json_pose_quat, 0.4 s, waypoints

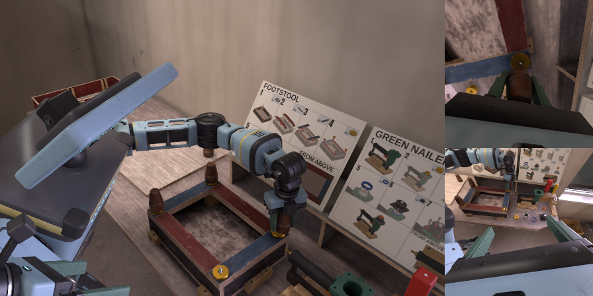R 293 -304 464, 59 59 -56, 80 -53 28, 110. L 616 148 156, 1 1 -100, 94 35 1, 47. Base. Camera 513 -632 923, -8 84 -54, 100 9 -1
{"right": {"position": [0.293, -0.304, 0.464], "rotation": [0.103, -0.745, -0.474, -0.458], "gripper": 0.110}, "left": {"position": [0.616, 0.148, 0.156], "rotation": [0.000, -0.569, -0.822, -0.006], "gripper": 0.047}, "base": [0.000, 0.000, 0.000]}

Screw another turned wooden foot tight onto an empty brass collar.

{"right": {"position": [0.293, -0.303, 0.464]}, "left": {"position": [0.609, 0.167, 0.139], "rotation": [0.001, -0.570, -0.822, 0.001], "gripper": 0.037}}
